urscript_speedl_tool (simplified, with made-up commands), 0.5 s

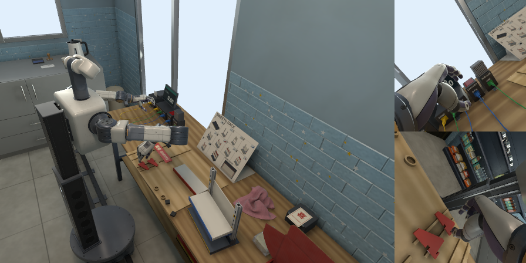R -273 1096 1245, -26 95 17, -61 -3 -79, 25, tips 15 19 124, 15 75 125, 6 44 74, -10 40 66, -21 39 60. L -302 985 1717, 60 79 11, -76 61 -25, 64, tips 15 -7 124, 24 -86 126, 6 -87 125, -10 -40 66, -22 -39 60. Base. Camera 1176, 3 57 82, 100 -6 0

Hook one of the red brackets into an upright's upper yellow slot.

right: speedl(in_tool([0.002, 0.000, 0.012, 0.00, 0.00, 0.00]), a=5)
right: rq_move(187)
right: set_thumb([0.000, 0.000, 0.000])
right: set_index([0.000, 0.000, 0.000])
right: set_middle([0.000, 0.000, 0.000])
right: set_ring([0.000, 0.000, 0.000])
right: set_little([0.000, 0.000, 0.000])
left: speedl(in_tool([0.000, 0.000, 0.000, 0.00, 0.00, 0.00]), a=5)
left: rq_move(84)
left: set_thumb([0.000, 0.000, 0.000])
left: set_index([0.000, 0.000, 0.000])
left: set_middle([0.000, 0.000, 0.000])
left: set_ring([0.000, 0.000, 0.000])
left: set_little([0.000, 0.000, 0.000])
set_base([0.000, 0.000, 0.000])
